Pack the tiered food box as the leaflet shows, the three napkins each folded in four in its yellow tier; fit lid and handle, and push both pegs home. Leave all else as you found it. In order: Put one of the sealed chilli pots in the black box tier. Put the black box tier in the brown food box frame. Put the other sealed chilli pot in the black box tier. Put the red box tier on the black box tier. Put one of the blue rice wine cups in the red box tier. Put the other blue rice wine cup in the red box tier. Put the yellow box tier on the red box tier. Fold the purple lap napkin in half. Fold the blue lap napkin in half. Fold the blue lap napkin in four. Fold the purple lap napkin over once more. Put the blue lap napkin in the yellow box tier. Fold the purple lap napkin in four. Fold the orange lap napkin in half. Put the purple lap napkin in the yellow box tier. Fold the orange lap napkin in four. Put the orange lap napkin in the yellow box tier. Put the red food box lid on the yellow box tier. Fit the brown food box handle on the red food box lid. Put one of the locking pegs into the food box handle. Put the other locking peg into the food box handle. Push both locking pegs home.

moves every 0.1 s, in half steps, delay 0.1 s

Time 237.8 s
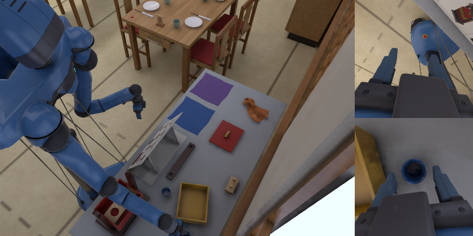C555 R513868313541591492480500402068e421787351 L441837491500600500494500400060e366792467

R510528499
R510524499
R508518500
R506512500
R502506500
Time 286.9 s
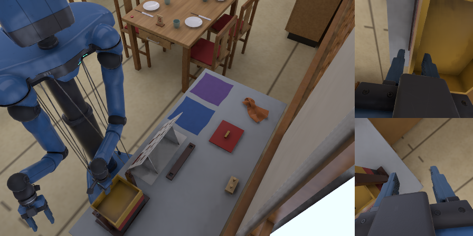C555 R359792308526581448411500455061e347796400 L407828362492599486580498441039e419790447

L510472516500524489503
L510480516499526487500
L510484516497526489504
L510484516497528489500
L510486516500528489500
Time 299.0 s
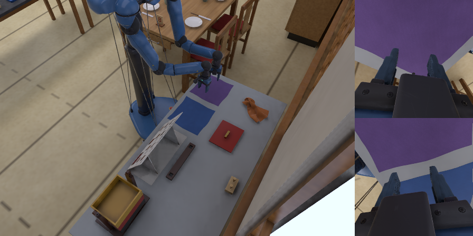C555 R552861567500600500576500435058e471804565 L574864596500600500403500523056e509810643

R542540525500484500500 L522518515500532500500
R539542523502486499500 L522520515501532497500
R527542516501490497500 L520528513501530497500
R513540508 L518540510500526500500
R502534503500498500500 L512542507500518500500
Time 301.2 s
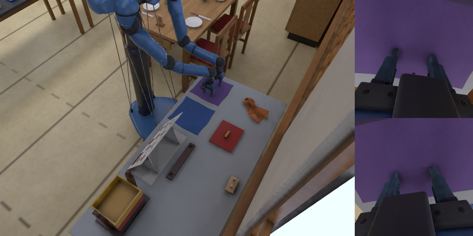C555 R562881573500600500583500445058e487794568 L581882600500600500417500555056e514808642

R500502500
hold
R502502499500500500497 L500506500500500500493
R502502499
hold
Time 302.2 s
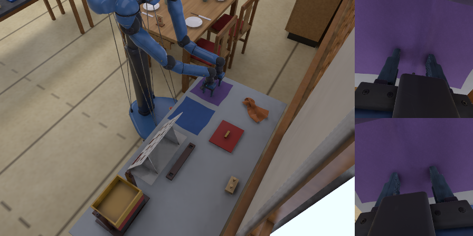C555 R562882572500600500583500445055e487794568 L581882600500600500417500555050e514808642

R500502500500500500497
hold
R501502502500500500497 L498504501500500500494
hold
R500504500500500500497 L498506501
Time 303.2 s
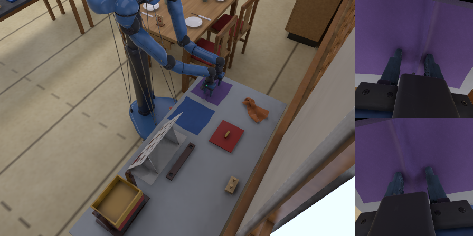C555 R562882573500600500583500445040e488794568 L581882600500600500417500555038e514808642

R499504498500500500497
hold
R500504500500500500497 L500506500500500500495
hold
R500504500500500500497
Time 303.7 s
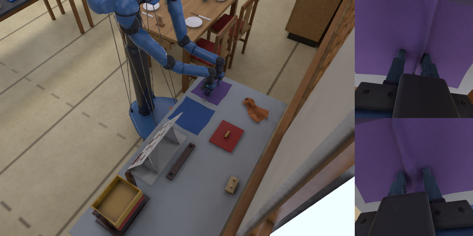C555 R562882573500600500583500445035e487794568 L581882600500600500417500555033e514808642

hold
R500506500500500500497 L498506501500500500494
hold
R499504498500500500497
hold
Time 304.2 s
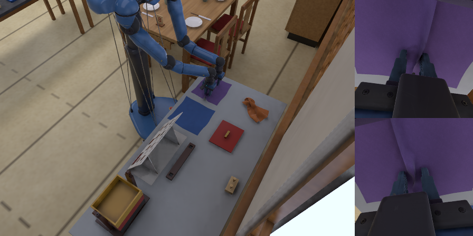C555 R562882573500600500583500445026e488794568 L581882600500600500417500555027e514808642

R499504498500500500497 L500506500500500500494
hold
hold
R500506500
hold
R499504498500500500497
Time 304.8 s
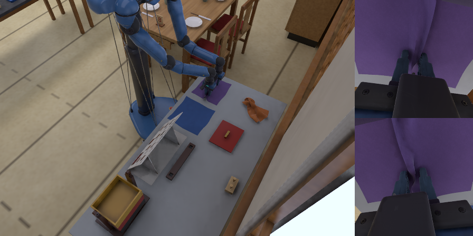C555 R562882573500600500583500445023e487794568 L581882600500600500417500555021e514808642

R499504498500500500496
hold
R500506500500500500497 L500506500500500500494
hold
hold
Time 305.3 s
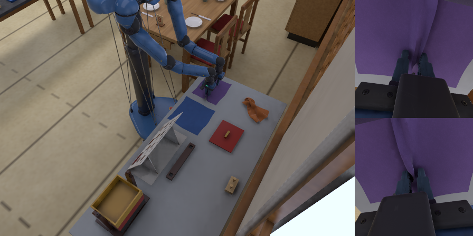C555 R562882573501600500583500445016e487794568 L581882600500600500417500555021e514808642

R500504500
R500504500501500502497 L501506502500500500495
hold
R499506498500500500497
hold
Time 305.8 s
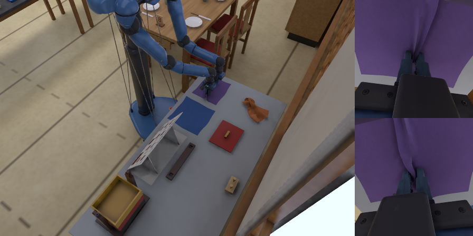C555 R562882573500600501583500445011e488794568 L581882600500600500417500555011e514808642

R499504498498500501497 L500506500500500500497
L500506500501500502497
R500506500500500500500 L500506500501500502495
L500506500500500500500
hold
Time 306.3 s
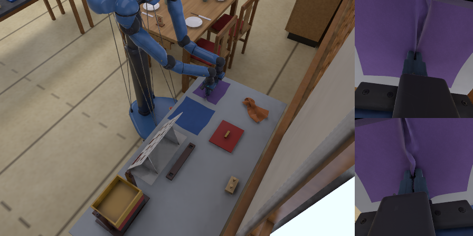C555 R562882573500600500583500445008e488794568 L581882600500600500417500555002e514808642

hold
L499508503
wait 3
R499504498 L498504501
R499502498 L498502501
R499498498 L500500500
R499494498 L500494500
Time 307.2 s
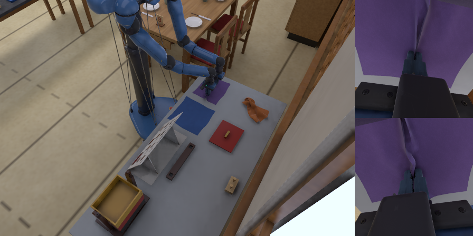C555 R562882573500600500583500445008e487794568 L581882600500600500417500555002e514809642

R499486498 L500486500
R500476500 L500478500
R502470499 L502470499
R503466498 L503466498
R503464498 L503464498
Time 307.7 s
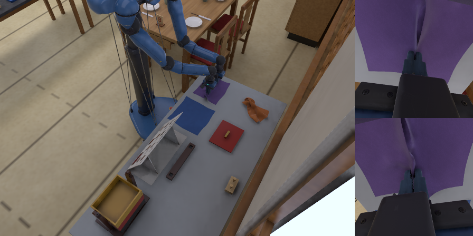C555 R562877572500600500583500445007e485796567 L581877600500600500417500555002e514809642

R503464498 L503464498
R503464498 L503464498
R503464498 L503464498
R503464498 L503464498
R503464498 L503464498
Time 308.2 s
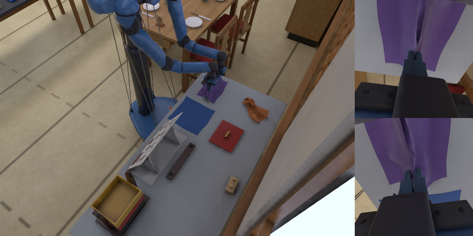C555 R563866572500600500583500445007e484797567 L582866599500600500417500555002e514808642

R503464498 L503464498
R502464499 L503464498
R503464498 L503464498
R503466498 L503464498
R503468498 L502466499
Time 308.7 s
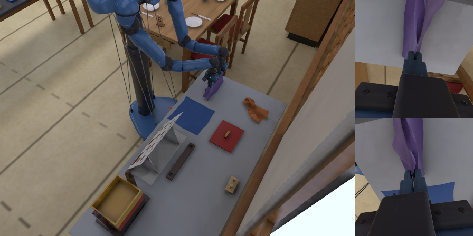C555 R564856571500600500583500445007e484796567 L583856599500600500417500555002e516808641

R502470499 L502470499
R502476499 L503476498
R502482499 L502484499
R502490499 L500492500
hold
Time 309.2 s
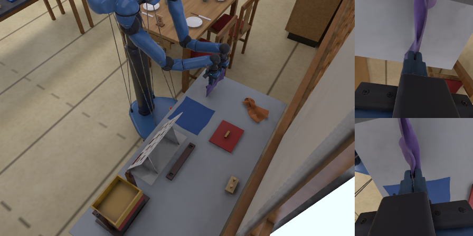C555 R565849571500600500583500445007e485796567 L584849598500600500417500555002e517807640

hold
L500500500
hold
hold
R507500496 L507500496
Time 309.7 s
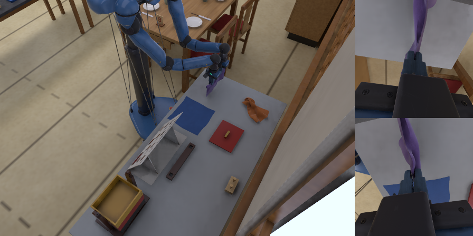C555 R565849571500600500583500445007e485796567 L584849598500600500417500555002e517807640

R515500490 L515500490
R522502486 L522502486
R527504482 L528502481
R533504478 L533502478
R535504477 L535502477
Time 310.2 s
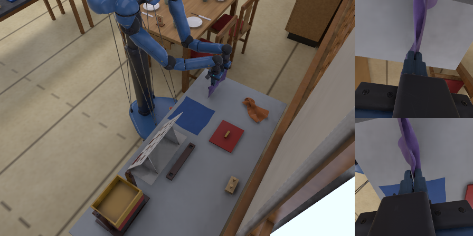C555 R569850568500600500583500445007e490793566 L588850595500600500417500555002e522806637

R537504476 L535504477
R533506478 L535508480
R518516488 L520518487
R503526498 L503526498
R492528505 L492528505
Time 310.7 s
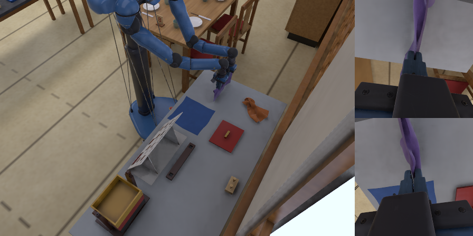C555 R578852562500600500583500445007e498785563 L597852590499600500417499555002e530802632

R485526510498500497500 L485526510498500497500
R482524512497500495500 L482524512497500495500
R482524512497500495500 L482522512497500495500
R482522512496500493500 L482522512497500495500
R480522510496500493500 L480522513496500493500
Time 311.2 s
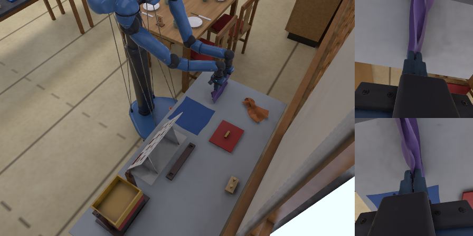C555 R574860564502600498583497445007e494789565 L593860592502600498417503555002e524804635

R480522510496500493500 L479520511495500492500
R480522513496500493500 L480520510496500493500
R480520513496500493500 L482522512496500493500
R482520512496500493500 L480522513496500493500
R480520513496500493500 L480520513495500492500
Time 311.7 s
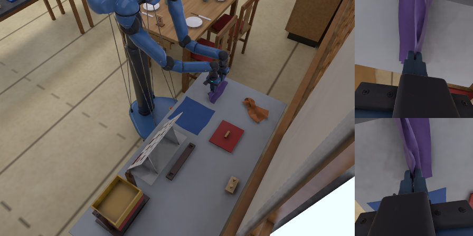C555 R569866568509599493583488445007e483797567 L588867596509599493417512555002e513809642

R480520513495500492500 L480518513495500492500
R479518511495500492500 L478518514495500492500
R478516514493500490500 L478516514493500490500
R477514515493500490500 L478514514493498490500
R477512515495500489500 L478512514493498490500
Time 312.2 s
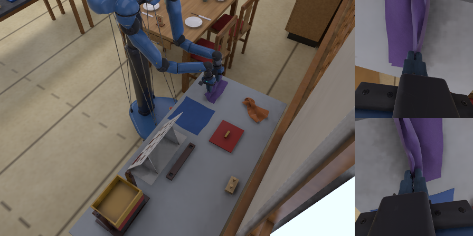C555 R563872572518598488582479446007e473803569 L582872600518598488419521554002e502811649

R477512515495500489500 L477512515494500487500
R477512513492500488500 L475512514494500487500
R477512515492500488500 L475510514492500488500
R477510515492500488500 L477510515492500488500
R477510515493500490500 L477512515492500488500
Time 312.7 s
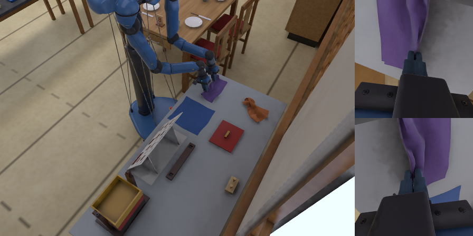C555 R557875576527595482579468448007e464806570 L576874603527595482421532552002e492811655

R477512515493500490500 L477510515493500490500
R478510514493500490500 L477510515493500490500
R477508513495500492500 L478508514493500490500
R477508513495500492500 L478508514495500492500
R480506513496500493500 L480506513496500493500
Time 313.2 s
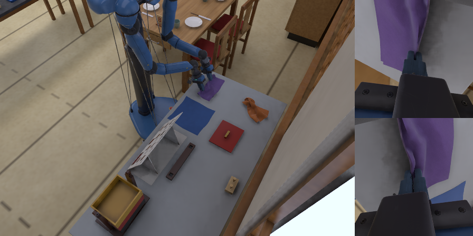C555 R551877580536590476575457450007e455809570 L570877607536590476425543549002e481810662

R482504512497500495500 L482504512497500495500
R483504511 L483504511498500497500
R483506511498500497500 L485504510498500497500
R487504509498500497500 L487504509498500497500
R490502507 L488502508498500497500
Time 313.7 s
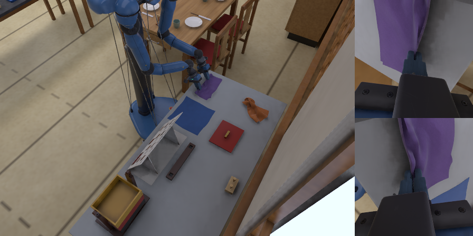C555 R545879583540587473573451452007e449810570 L565879611540587473427549548002e473808666

R493500504499500498500 L491502504
L496502501
L498500501
hold
L500500500
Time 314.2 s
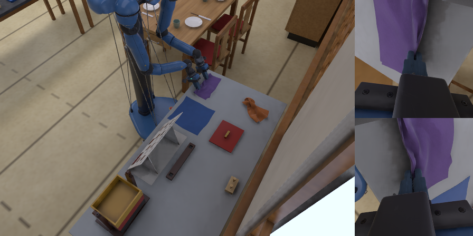C555 R544879584541587472572450452007e448810570 L563879612541587472427550548002e472807667

R500500500500500500497 L500500500500500500510
L500500500500500500504
hold
hold
R500498500500500500506 L500498500499500498505
hold
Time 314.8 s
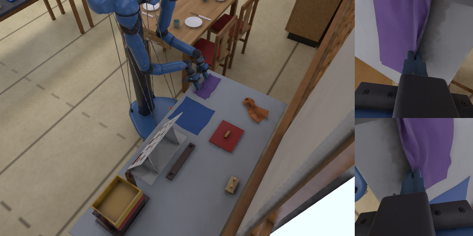C555 R544879584541587472572450452002e448810570 L563879612541587472427550547003e472807667

R497498499500500500509 L498498501500500500508
hold
R498498501500500500505 L500498500501500502508
R498496501501500502500 L498496501
R498496501501500502506 L498496501501500502506
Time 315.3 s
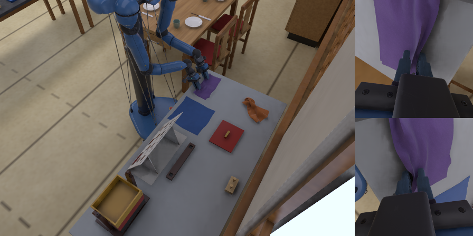C555 R544879584541587473573451452016e448810570 L563879612541587473427549548016e472807667

R498496501501500502500 L497496502502502503500
R497496502502500503504 L497496502502502503504
R493494504503500505500 L493494504505500504500
R490492507504500507503 L490492507506500506503
R488492508505500508500 L488492508504500507500
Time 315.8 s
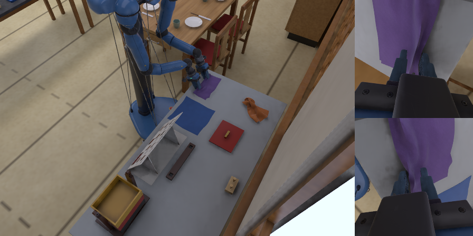C555 R543877585538589475574454451029e448810570 L561877613538589475426546550029e472807667

R487492509505500508503 L487490509505500508503
R487490509505500508500 L487490509507500510500
R487490509507500510504 L487490509505500508504
R487486509507500510500 L487486509505500508500
R487480509507500510506 L487480509507500510506
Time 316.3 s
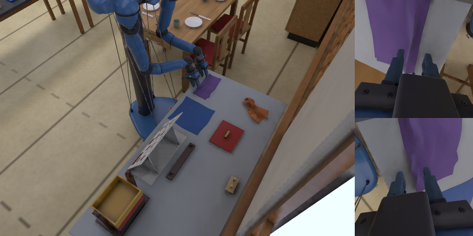C555 R540875587531593479577463449036e448810569 L558875615532592479423538552036e472807667

R488470508507500510500 L488472508508500512500
R490464507508500512505 L488464508508500512505
R490464507508500512500 L490464507508500512500
R492466505507500510503 L492466505507500510503
R493474504503502508500 L492474503504500509500
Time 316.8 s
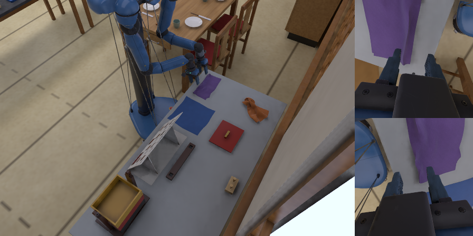C555 R536866590521597487581475447050e449810569 L555866618521597486420525554050e474808666

R495480503502502506500 L494480502
R497490502502500503500 L498490501502500503500
hold
L500500500
hold
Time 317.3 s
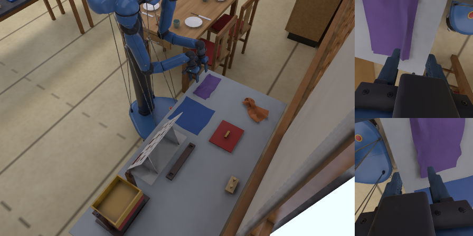C555 R535863590517598489581479446050e450810570 L554863618517598488419521554050e475808666

R500498500
R498498494500506500500 L499498496
R494498487503512501500 L498498489
R491498479504520499500 L499498484501500502500
R491498475504524499497 L499500479502500503497
R488498470504528499500 L496498476
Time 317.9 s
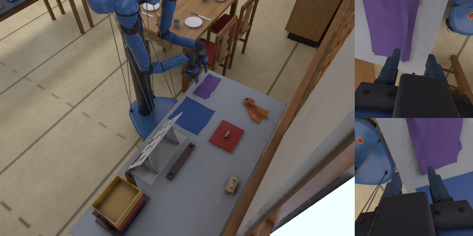C555 R534862587516598489574480436050e448810568 L554862615517598489419520554050e477809665

R488496467504532499500 L495498474501500502500
R488496467504532499500 L497498473502500503500
R488496467504532499500 L497498473
R488498467504532499500 L497498473501500502500
R488496467504532499500 L497498473502500503500
